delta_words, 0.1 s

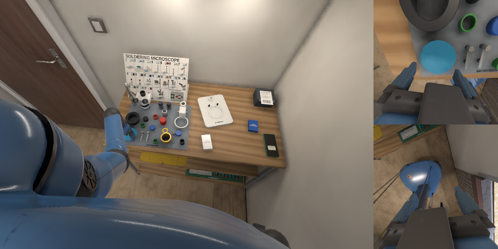R 244 795 -33, 1 100 5, 95 0 -30, 94. L -364 909 469, 0 100 0, 93 0 -36, 94. Base. Camera 955, 0 86 52, 100 0 0

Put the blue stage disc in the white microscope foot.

R right 1 near 1 L right 0 B500500500
